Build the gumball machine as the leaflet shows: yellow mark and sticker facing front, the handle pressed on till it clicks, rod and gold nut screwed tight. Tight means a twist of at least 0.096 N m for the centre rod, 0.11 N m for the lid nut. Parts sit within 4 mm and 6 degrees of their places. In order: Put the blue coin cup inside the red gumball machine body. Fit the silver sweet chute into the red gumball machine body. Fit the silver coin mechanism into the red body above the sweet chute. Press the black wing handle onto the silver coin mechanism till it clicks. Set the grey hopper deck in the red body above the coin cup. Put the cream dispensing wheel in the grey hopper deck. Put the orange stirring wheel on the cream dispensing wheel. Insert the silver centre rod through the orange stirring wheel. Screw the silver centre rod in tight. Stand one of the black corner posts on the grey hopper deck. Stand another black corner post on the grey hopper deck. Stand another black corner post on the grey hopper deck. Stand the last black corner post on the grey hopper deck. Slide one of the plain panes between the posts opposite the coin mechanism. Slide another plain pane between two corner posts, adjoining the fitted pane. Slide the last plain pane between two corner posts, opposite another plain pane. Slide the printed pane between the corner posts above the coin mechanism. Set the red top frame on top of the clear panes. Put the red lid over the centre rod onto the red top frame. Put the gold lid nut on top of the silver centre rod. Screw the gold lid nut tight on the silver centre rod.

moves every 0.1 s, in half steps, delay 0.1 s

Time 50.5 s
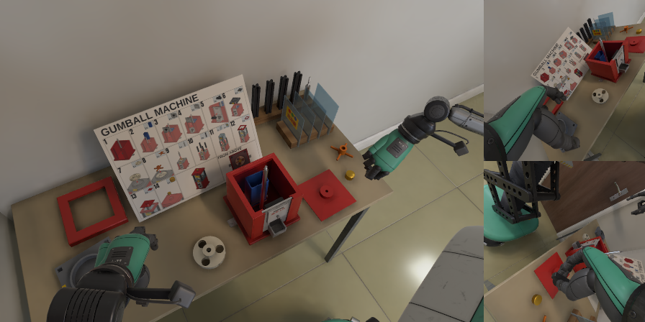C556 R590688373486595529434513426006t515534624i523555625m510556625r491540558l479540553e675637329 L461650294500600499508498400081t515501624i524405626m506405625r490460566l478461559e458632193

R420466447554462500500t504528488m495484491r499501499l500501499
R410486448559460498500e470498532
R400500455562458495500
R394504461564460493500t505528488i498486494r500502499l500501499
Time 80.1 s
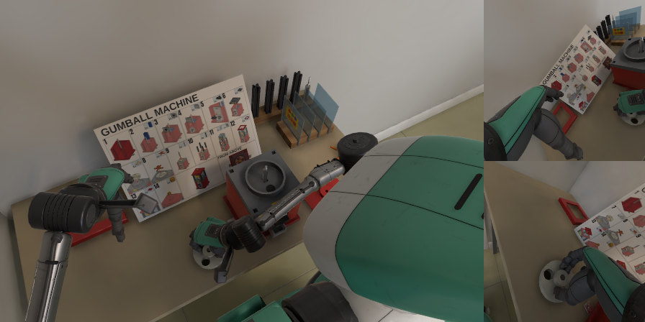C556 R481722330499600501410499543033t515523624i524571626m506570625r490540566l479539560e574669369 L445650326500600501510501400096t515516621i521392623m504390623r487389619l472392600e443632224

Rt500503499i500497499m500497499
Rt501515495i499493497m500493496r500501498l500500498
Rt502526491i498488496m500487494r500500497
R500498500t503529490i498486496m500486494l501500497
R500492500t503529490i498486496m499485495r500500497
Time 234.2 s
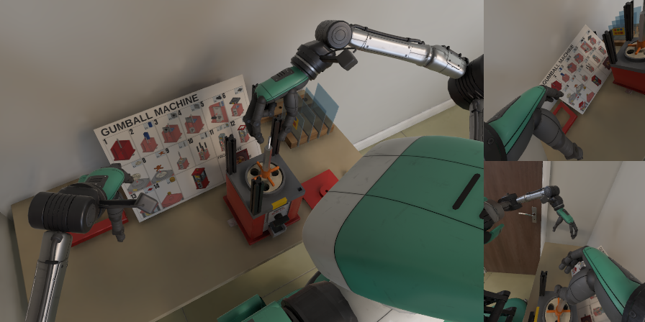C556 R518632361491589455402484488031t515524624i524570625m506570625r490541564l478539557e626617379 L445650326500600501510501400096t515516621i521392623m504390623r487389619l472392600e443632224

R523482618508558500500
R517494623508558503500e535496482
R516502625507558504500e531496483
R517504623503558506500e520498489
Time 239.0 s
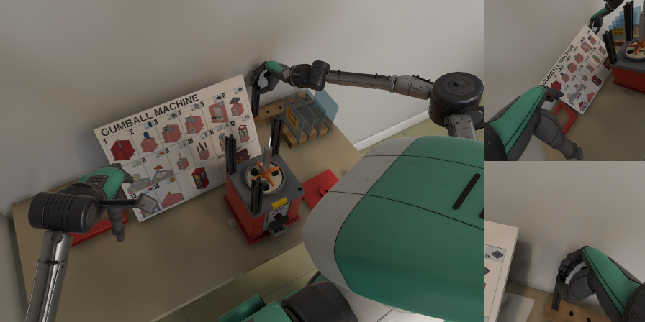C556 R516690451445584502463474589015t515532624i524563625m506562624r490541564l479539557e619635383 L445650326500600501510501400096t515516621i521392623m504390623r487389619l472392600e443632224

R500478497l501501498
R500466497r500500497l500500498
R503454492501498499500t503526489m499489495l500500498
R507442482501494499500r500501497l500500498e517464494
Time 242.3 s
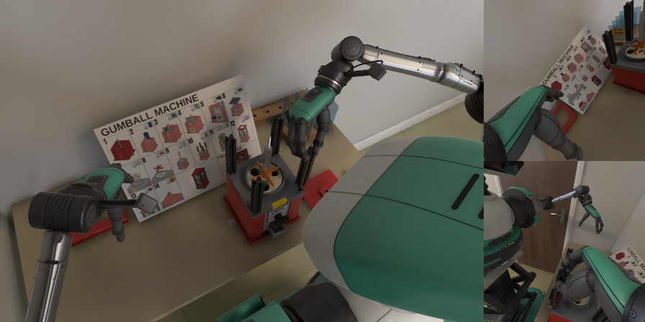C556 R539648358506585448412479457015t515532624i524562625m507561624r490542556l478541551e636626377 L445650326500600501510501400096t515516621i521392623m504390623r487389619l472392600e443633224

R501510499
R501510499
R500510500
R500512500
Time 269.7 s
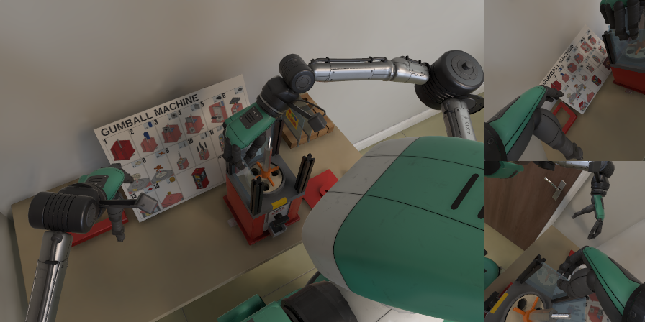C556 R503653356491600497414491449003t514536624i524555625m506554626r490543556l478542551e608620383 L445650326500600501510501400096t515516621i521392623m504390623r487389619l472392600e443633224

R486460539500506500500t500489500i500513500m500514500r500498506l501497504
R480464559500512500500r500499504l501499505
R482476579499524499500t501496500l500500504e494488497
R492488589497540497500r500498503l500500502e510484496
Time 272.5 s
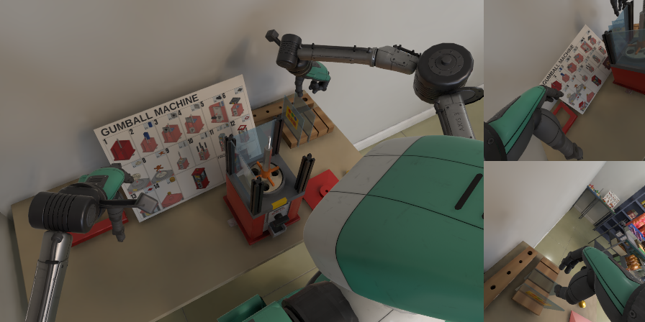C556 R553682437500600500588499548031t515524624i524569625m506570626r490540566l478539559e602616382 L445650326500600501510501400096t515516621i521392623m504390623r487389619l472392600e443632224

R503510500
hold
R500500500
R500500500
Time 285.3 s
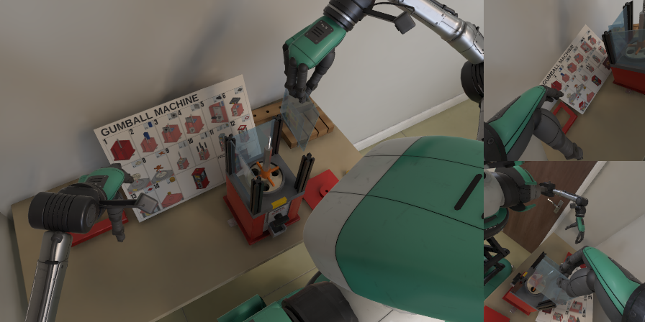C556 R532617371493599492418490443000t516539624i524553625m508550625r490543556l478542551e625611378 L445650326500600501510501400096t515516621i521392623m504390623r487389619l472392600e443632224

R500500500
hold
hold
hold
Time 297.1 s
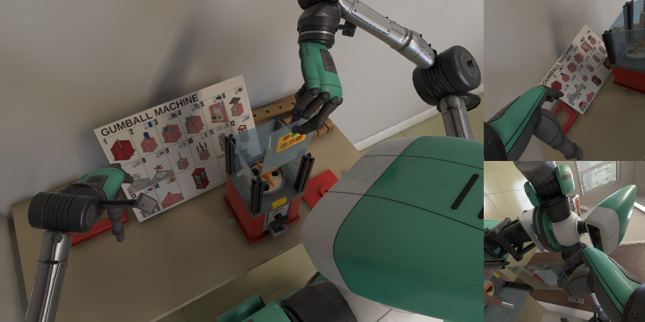C556 R528617351453583468550494413000t515539624i525551625m506553625r490543556l478542551e606617383 L445650326500600501510501400096t515516621i521392623m504390623r487389619l472392600e443633224

hold
hold
hold
R501500499497502500500
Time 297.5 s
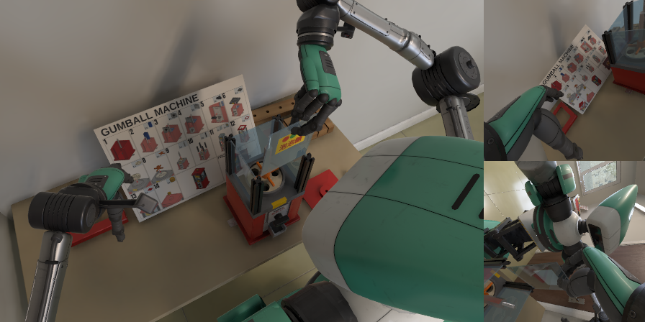C556 R528617351454583468550494413000t515539624i525551625m506553625r490543556l478542551e605618383 L445650326500600501510501400096t515516621i521392623m504390623r487389619l472392600e443633224

R501502501494506500500
R503504503493508499500
R501504501493508499500
hold
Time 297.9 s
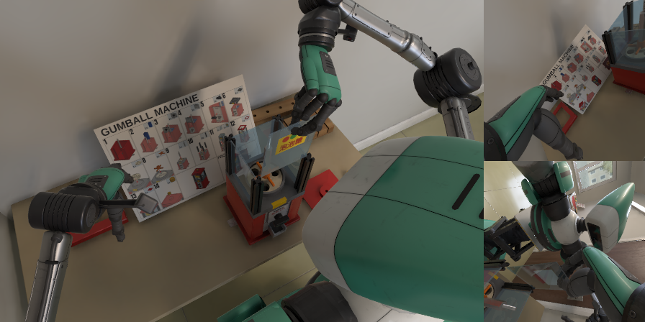C556 R528618351453582467546491412000t515539624i525551625m506553625r490543556l478542551e607619383 L445650326500600501510501400096t515516621i521392623m504390623r487389619l472392600e443633224

Ri496490496
R500500500
hold
hold
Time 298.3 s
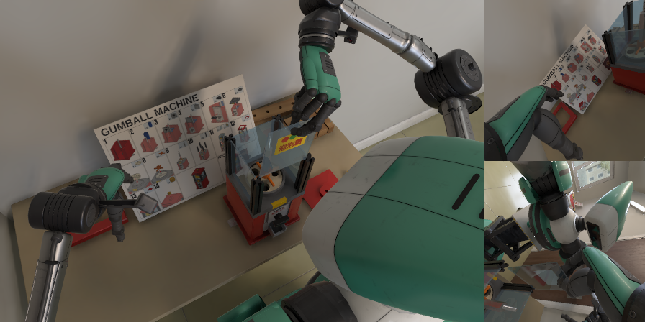C556 R528618351452581466545490411000t515539624i523551626m506553625r490543556l478542551e608620383 L445650326500600501510501400096t515516621i521392623m504390623r487389619l472392600e443633224

hold
R503500500
R503504500
R503508500501498499500
R500508500
R501506501
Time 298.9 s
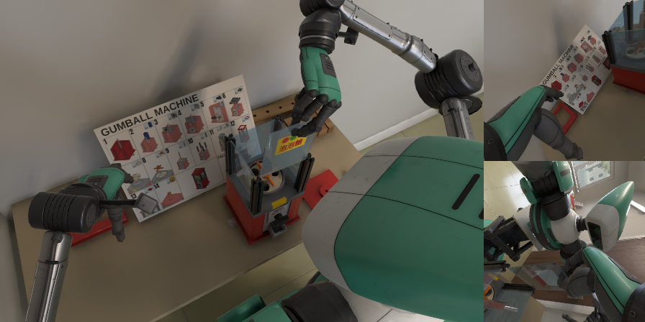C556 R528619351453581466545490411000t515539624i523551626m506553625r490543556l478542551e608620383 L445650326500600501510501400096t515516621i521392623m504390623r487389619l472392600e443633224

R504504501
R504506501
R503506500
R499508499
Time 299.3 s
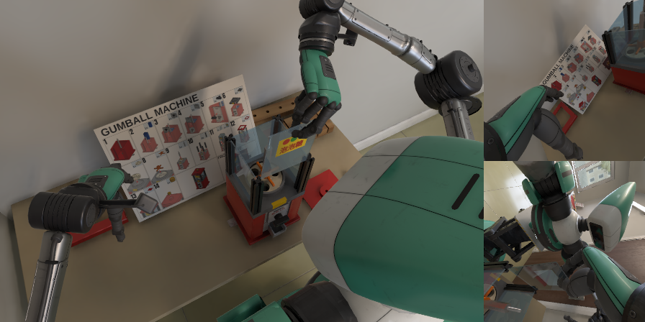C556 R528621351453582466546490412000t515539624i523551626m506553625r490543556l478542551e608621383 L445650326500600501510501400096t515516621i521392623m504390623r487389619l472392600e443633224

R496508499500500497500
R496506499501500496500
hold
R500500497
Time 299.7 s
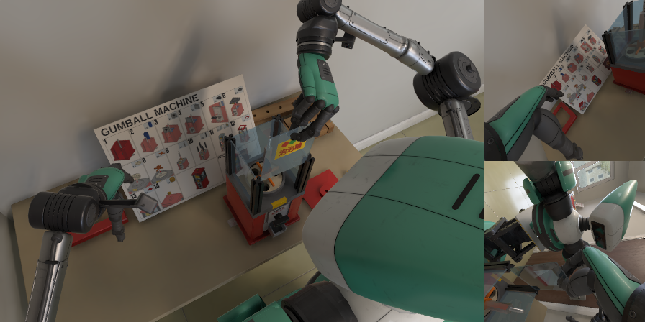C556 R528622351454583467546489412000t515539624i523551626m506553625r490543556l478542551e608621384 L445650326500600501510501400096t515516621i521392623m504390623r487389619l472392600e443633224

hold
hold
R497504500e501492499
R496512499501500499500e504496499
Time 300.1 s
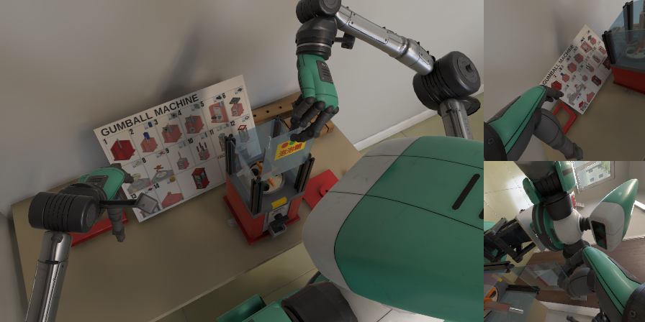C556 R528623351455583467546490412000t515539624i523551626m506553625r490543556l478542551e608621384 L445650326500600501510501400096t515516621i521392623m504390623r487389619l472392600e443633224

R494522497503500494500
R494530494503500494500
R494540494503500494500
R496546499
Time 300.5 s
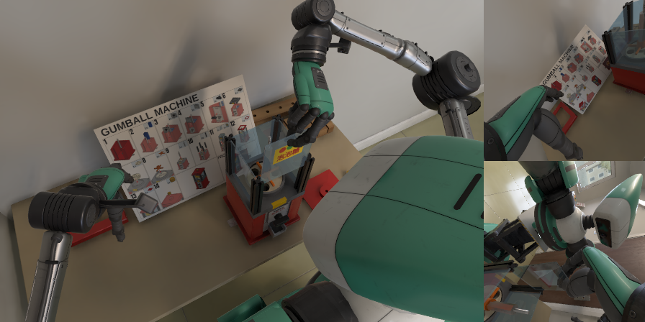C556 R527627350457585468545490411000t515539624i523551626m506553625r490543556l478542551e607621384 L445650326500600501510501400096t515516621i521392623m504390623r487389619l472392600e443632224

R499550499
R501550499e513516502
R501548499
R500550500
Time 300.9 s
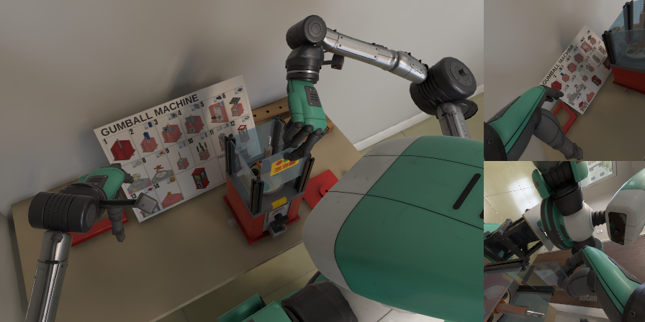C556 R526637350458585469545490411000t515539624i523551626m506553625r490543556l478542551e609626384 L445650326500600501510501400096t515516621i521392623m504390623r487389619l472392600e443632224

R499550499
R500548500
R500542500
R501536499e508508500
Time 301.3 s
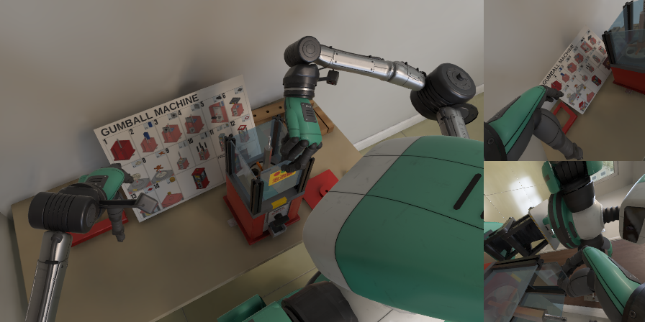C556 R526648350458585469545490411000t515539624i523551626m506553625r490543556l478542551e611630384 L445650326500600501510501400096t515516621i521392623m504390623r487389619l472392600e443632224

R501528499e506506500
R501520499
R500510500
R500506500
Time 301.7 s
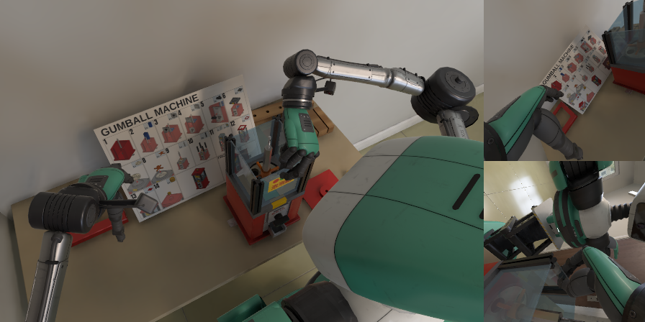C556 R526654350458585469545490411000t515539624i523551626m506553625r490543556l478542551e612633384 L445650326500600501510501400096t515516621i521392623m504390623r487389619l472392600e443632224

hold
hold
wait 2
Li501497499r500508502l500502501
Lt500498501i502500500m501502501r500541498l501521508
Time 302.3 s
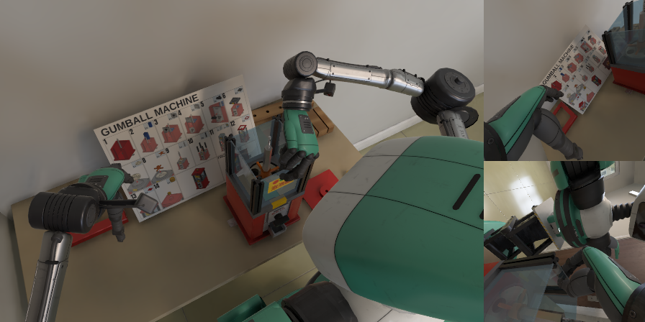C556 R526655350458585469545490411000t514539624i523551626m506553625r490543556l478542551e612633384 L445650326500600501510501400096t515516621i521392623m504390623r487389619l472392600e443632224

Lt500497502i502502501m502503502r502567472l505554500
Lt500496502m502504502r503558451l507565473
Li501502501r502529451l506546456
Ll502515463
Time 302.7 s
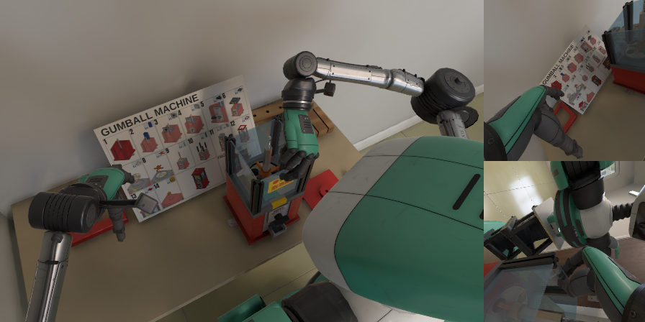C556 R526655350458585469545490411000t514539624i523551626m506553625r490543556l478542551e612633384 L445650326500600501510501400096t515514622i523393624m506392625r489455595l476445599e443632224

Lr500500491l501501484
Lr500499497
Rt502508497i499495498m500497499 L494500503500498500500t500495501i500505501m500505499l501500496
R500504500t499500500i500499500m500499500 L482500510500494500500t500490501i500511501m500511499
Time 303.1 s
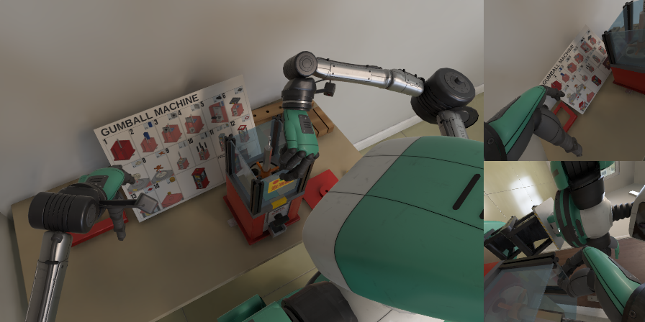C556 R526655350458585469545490411000t514539624i523551626m506553625r490543556l478542551e612633384 L445650326500600501510501400096t515512623i524394624m506394626r490460567l479461563e443632224

Rt500499500i500501500m500501500 L460502520500490500500t500489501i500512501m500512500
Rt500499500i500502500m500502500 L436502529500484500500t500487500i500512500m500513500l500500499
R500498500t501498500i500503500m500503500 L416502538500478500500t499488500i500512500m500513501
R503490503t501498500i500504500m500503500 L399502546501474501500t499488500i500511500m500512500
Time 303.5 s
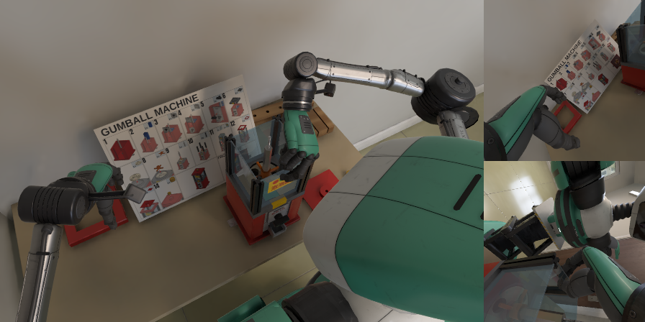C556 R526656350458585469545490411001t514537624i523552626m506554625r490543556l478542551e612633384 L437650330501600501517501401077t516499625i524408626m506407625r490459566l479461560e441631227

R510478507499502499500t501494500i500509500m500506500r500498504l500498503 L399512546500474503500t500487500i500511500m500512500
R518466516499506496500l500499503 L409530542500476503500t500497500i500501500m500501500
R528460523496516493500t500498500i500505500m500504500r500498507l501497504 L429556533501480501500t501489499i499505500m500505499r500500498l500500498
R535458530492528486500r500500504l501499505e545482492 L448582524501486501500t500499500i500504500m500504500r500501500l501500500
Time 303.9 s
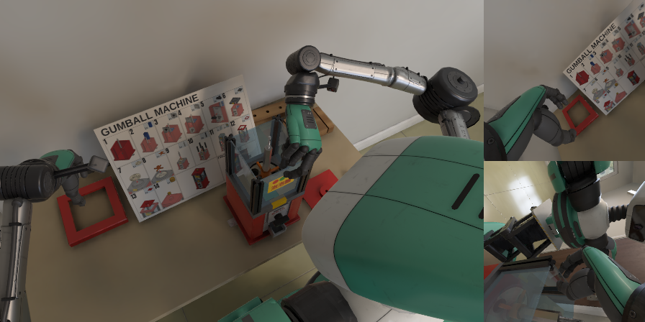C556 R528652352459586469543489411013t515532624i523560626m506560625r490542558l478541553e613632384 L417653339501600500534500406050t515486625i524420626m506421625r490459566l479461560e438630237

R541460538487544479500r500500504l500500503e555482488 L463602514500490503500t500497500
R544468544485556473500r500500502l500500503e567488482 L472614511500492503500t500496500m500502500r500500501
R546476547485566470500r500500502l501499502e577492475 L479622510501494501500t501484497i499507498m500506498r500499498l500500498
R546484547483570469500r500500502l501499502e579494469 L480626508500494500500t500498500i500502500m500501500r500499500l499500500
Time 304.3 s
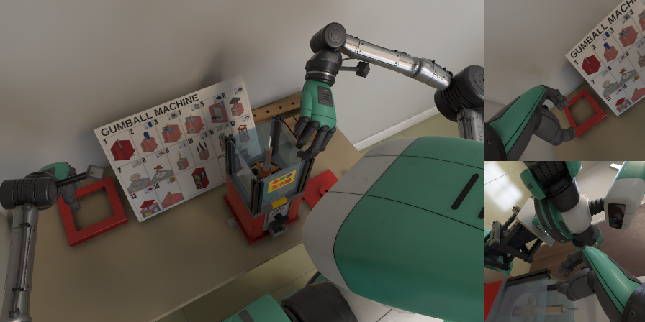C556 R536644360463589474513477404014t515532624i523561626m506561625r490541564l478540557e625629382 L408673343500600500542500409043t515482624i524424626m506424625r490460566l479461560e437633239

R545488548485574470500 L479624507500494500500t500504500r500500501l500500501
R545494548486574472500r500499501l500500501 L480620508501494501500i501497501
R545496548489574474500 L484610507501496501500e496516527
R545498548489574474500 L489592506
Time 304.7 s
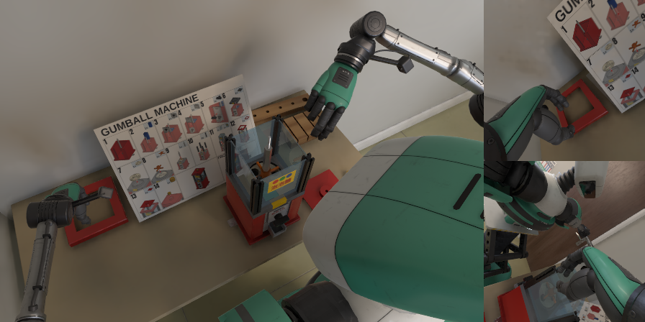C556 R546642370471594481458470415014t515532624i523561626m506561625r490541566l479539559e641628375 L403698345500600500546500411039t515480624i524426626m506426625r490460566l478461560e436637243

R545498548489576474500 L491564503501498501500
R545498548492576474500 L496542501
R546498550495576477500 L499520501
R546498550497576480500 L500508500
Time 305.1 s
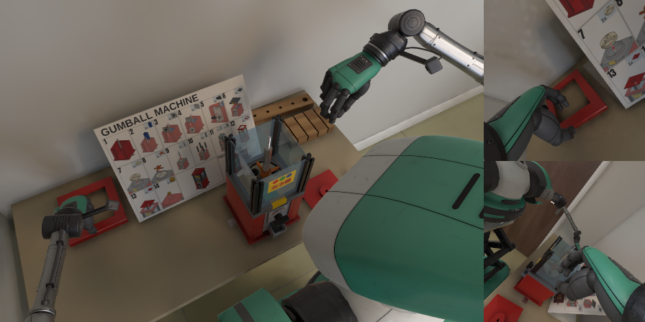C556 R556641381480597487415476453014t515532624i523561626m506561625r490540566l479539560e654629365 L401713346500600500547500412041t515481624i524425626m506425625r490460566l479461560e436640248

R548498548500578480500
R546498547502578482500
R544502547503578483500
R542510546504574484500
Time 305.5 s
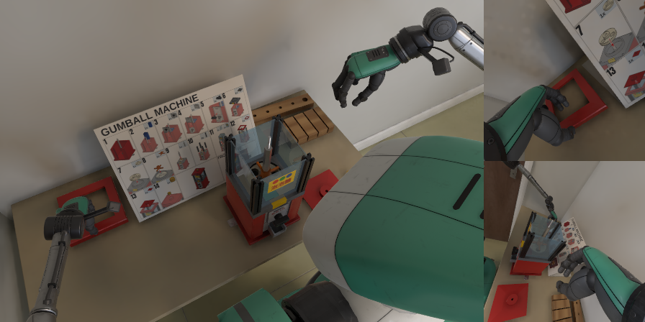C556 R566641392488599495401489506014t515532624i523561626m506561625r490540566l479539560e662631357 L401714346500600500547500412041t515481624i524425626m506425625r490460566l479461560e436640248

R536522540503564486500
R531532531501550490500
R521536521501534493500
R511532511501518496500
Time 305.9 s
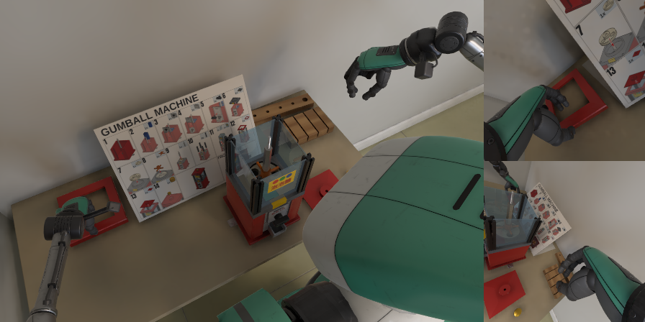C556 R575645400496600500414497550014t515532624i523561626m506561625r490540566l479539560e665632352 L401714346500600500547500412041t515481624i524425626m506425625r490460566l479461560e436640248

R503524506501508496500
R500512500501502499500
hold
hold
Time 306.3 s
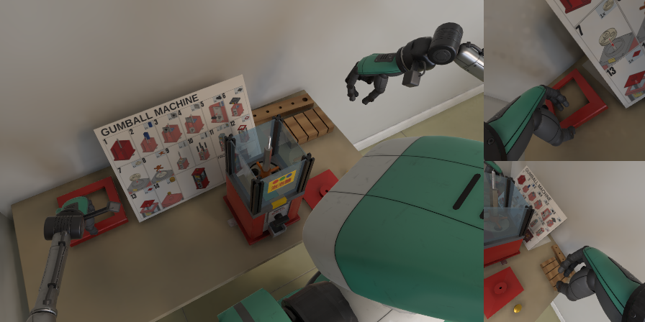C556 R576650402499600501418498558014t515532624i523561626m506561625r490540566l479539560e666633351 L401714346500600500547500412041t515481624i524425626m506425625r490460566l479461560e436640248

hold
L500506500501498499500
L500512500
L500522500
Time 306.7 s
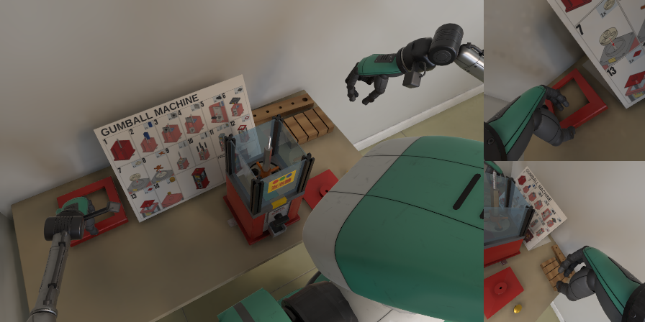C556 R576651402498600501418498558014t515532624i523561626m506561625r490540566l479539560e666633350 L401715346500600501548501412041t515481624i524425626m506425625r490460566l479461560e436640248

L500528500
L501530499
L501528499
L500522500501498499500
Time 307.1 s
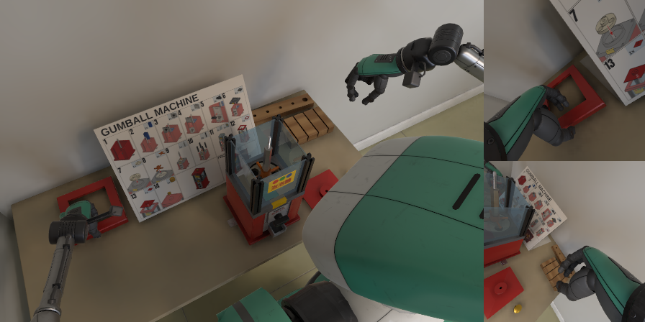C556 R576651402498600501418498558014t515532624i523561626m506561625r490540566l479539560e666633350 L401721346500600501548500412041t515481624i524425626m506425625r490460566l479461560e436642250

L500514500
hold
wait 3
L500500500t500498501i500503500m500503500
Lt500492501i500509500m500508500
